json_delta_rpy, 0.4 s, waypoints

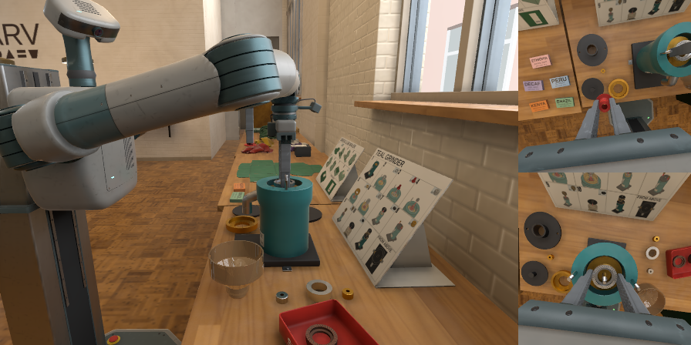R 571 7 221, 0 0 -100, 1 -100 0, 57. L 470 258 301, 0 0 -100, 1 -100 0, 24. Base. Camera 508 -823 449, -1 97 -24, 100 0 -2

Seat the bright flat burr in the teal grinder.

{"right": {"position": {"x": 0.9, "y": -0.5, "z": -10.7}, "rotation": {"roll": 0.0, "pitch": 0.1, "yaw": 0.0}, "grip": 0.38}, "left": {"position": {"x": 0.0, "y": -0.2, "z": 0.1}, "rotation": {"roll": 0.0, "pitch": -0.1, "yaw": 0.0}, "grip": 0.12}, "base": {"forward": 0.0, "left": -0.1, "turn_left": 0.0}}
